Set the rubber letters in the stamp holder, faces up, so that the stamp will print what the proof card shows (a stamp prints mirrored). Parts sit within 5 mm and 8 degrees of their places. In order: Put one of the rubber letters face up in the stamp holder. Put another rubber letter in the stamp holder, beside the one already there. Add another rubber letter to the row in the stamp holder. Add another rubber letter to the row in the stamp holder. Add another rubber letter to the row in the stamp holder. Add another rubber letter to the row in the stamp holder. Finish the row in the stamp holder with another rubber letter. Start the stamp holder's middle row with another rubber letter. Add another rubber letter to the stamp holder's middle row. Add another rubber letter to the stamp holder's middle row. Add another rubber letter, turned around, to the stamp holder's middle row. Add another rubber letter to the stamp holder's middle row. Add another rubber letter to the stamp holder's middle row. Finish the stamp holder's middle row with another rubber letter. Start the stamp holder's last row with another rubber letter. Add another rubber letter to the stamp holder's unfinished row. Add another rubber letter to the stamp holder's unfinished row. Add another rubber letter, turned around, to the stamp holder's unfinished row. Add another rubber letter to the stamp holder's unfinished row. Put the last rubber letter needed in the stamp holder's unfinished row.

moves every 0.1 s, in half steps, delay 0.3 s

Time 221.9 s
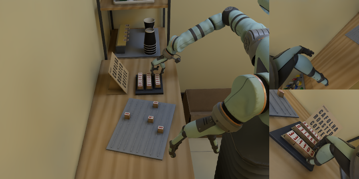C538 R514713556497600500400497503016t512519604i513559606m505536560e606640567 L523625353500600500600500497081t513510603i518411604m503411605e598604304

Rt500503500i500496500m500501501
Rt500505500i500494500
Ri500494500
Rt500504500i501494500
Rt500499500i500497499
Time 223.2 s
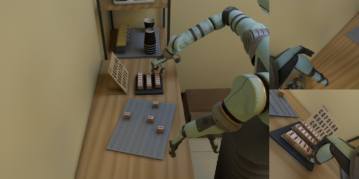C538 R514713556496600500400496503008t512525604i513552605m506537558e606640567 L523625353500600500600500497081t513510603i518411604m503411605e598604304

hold
Rm500500498
hold
hold
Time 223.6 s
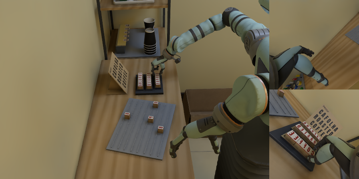C538 R514713556496600500400496503007t512525604i513553605m506537555e605641567 L524626353500600500600500497081t513510603i518411604m503411605e598604304

R502504500t502514496i502485495
R502502500t501500500i500499500m500500501
R502500500t500499500i500501500
Rt500499500i500501500
R504496500t500499500i500502500
Rt500498500i500502500
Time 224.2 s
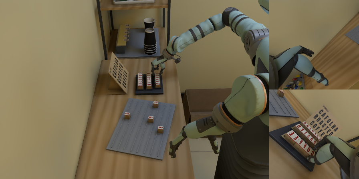C538 R514713556497600500400497503010t512523604i513554606m506537554e605641567 L523626353500600500600500497081t513510603i518411604m503411605e598604304

R502492500500500496500t500492500i500509500m500500503
R500486500501500494500t500490500i500511499m500500505
R500472500i500508500m500500505
R504454500500500498500m500500504
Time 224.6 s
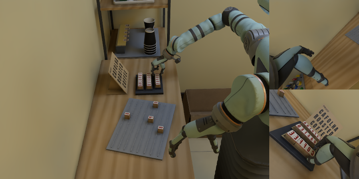C538 R514713556498600499400498502015t512520604i513558606m506537555e605640567 L523625353500600500600500497081t513510603i518411604m503411605e598604304

R510436499m500500503
R518422498
R528418499
R536426496
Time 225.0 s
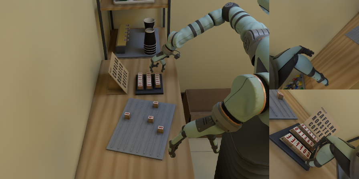C538 R515704556500600500400500503027t512512604i513566606m506537561e605631567 L523625354500600500600500497081t513510603i518411604m503411605e598604304

R536442496
R530458498
R520476500
R512490501
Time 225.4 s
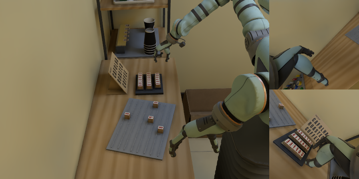C538 R522688556500600500400500503027t512512604i513566606m506537562e603600558 L523625353500600500600500497081t513510603i518411604m503411605e598604304

hold
hold
R502498500
hold
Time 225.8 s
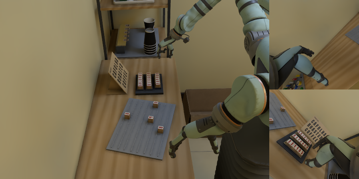C538 R524685556500600500400500502027t512512604i513566606m506537562e603594555 L523625353500600500600500497081t513510603i518411604m503411605e598604304

hold
hold
hold
hold
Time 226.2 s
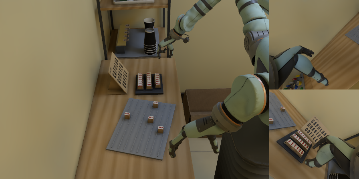C538 R524686556500600500400500503027t512512604i513566606m506537562e604595555 L523626353500600500600500497081t513510603i518411604m503411605e598604304

hold
hold
hold
hold
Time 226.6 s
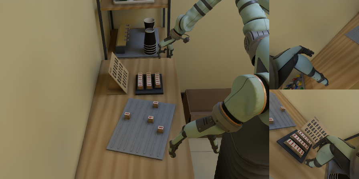C538 R524686556500600500400500503027t512512604i513566606m506537562e604595556 L523625353500600500600500497081t513510603i518411604m503411605e598604304

hold
hold
hold
hold
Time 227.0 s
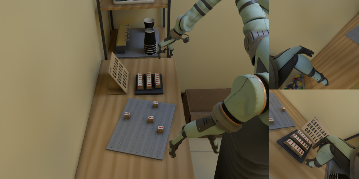C538 R524686556500600500400500503027t512512604i513566606m506537562e604595556 L523626353500600500600500497081t513510603i518411604m503411605e598604304

done
